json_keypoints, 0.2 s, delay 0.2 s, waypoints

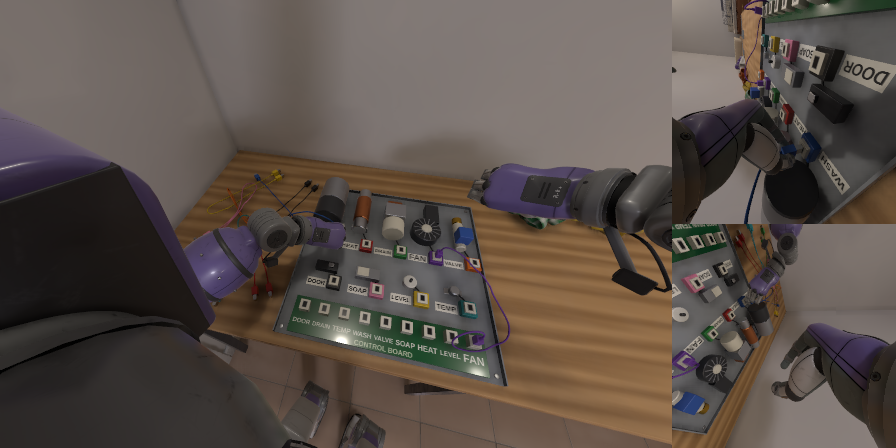R 473 -73 1122, 74 11 -67, -16 99 -1, 13, tips 15 27 124, 15 67 125, 6 44 74, -10 40 66. L 414 211 896, 70 20 -69, -21 97 7, 3, tips 16 -33 124, 16 -58 125, 6 -44 66, -10 -42 59. Base. Head 28 52. Camera 95 35 1406, 54 29 -79, 47 -88 0
{"right": {"points": [384.3, -86.3, 1202.3, 475.3, -89.9, 1122.3, 470.1, -57.0, 1121.8], "thumb": [15.4, 26.9, 124.2], "index": [15.5, 66.7, 125.0], "middle": [6.4, 43.5, 74.2], "ring": [-10.0, 40.1, 65.9]}, "left": {"points": [330.6, 186.7, 978.8, 411.9, 222.6, 897.3, 416.9, 199.8, 895.6], "thumb": [15.9, -32.5, 123.8], "index": [15.8, -58.2, 125.3], "middle": [6.4, -43.7, 66.0], "ring": [-9.8, -42.1, 59.2]}, "base": [0.0, 0.0, 0.000], "head": [0.487, 0.911]}

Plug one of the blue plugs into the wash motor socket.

{"right": {"points": [384.6, -86.7, 1201.7, 475.7, -89.4, 1121.8, 470.1, -56.7, 1121.3], "thumb": [15.1, 26.8, 124.3], "index": [14.7, 66.6, 125.1], "middle": [6.3, 43.0, 73.6], "ring": [-10.0, 40.4, 66.0]}, "left": {"points": [331.8, 186.0, 973.8, 412.2, 220.9, 891.2, 416.6, 201.5, 889.7], "thumb": [16.1, -36.2, 122.8], "index": [16.2, -53.5, 123.9], "middle": [6.4, -43.7, 67.0], "ring": [-9.9, -41.9, 58.4]}, "base": [-0.3, 0.1, 0.000]}
